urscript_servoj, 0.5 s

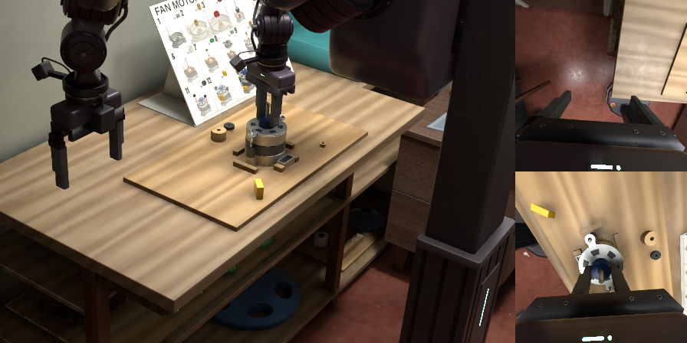R joints 73 44 -104 95 -65 -15 65, 436 -204 112, 0 -1 -100, 96 -27 0, 35. L joints -38 127 8 115 -46 12 136, 401 369 251, 0 0 -100, 0 -100 0, 110. Torso joints 850. Base. Camera -479 1218 953, 47 -72 -50, -82 -57 6
servoj([1.2663, 0.7656, -1.8136, 1.6600, -1.1359, -0.2605, 1.1336]) # right
rq_move(174) # right
servoj([-0.6576, 2.2227, 0.1328, 2.0145, -0.8028, 0.2102, 2.3686]) # left
rq_move(0) # left
set_torso([0.850])
set_base([0.000, 0.000, 0.0000])

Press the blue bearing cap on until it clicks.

servoj([1.2624, 0.7634, -1.8148, 1.6570, -1.1329, -0.2623, 1.1326]) # right
rq_move(149) # right
servoj([-0.6586, 2.2232, 0.1332, 2.0136, -0.8025, 0.2106, 2.3685]) # left
set_base([0.000, 0.000, 0.0004])
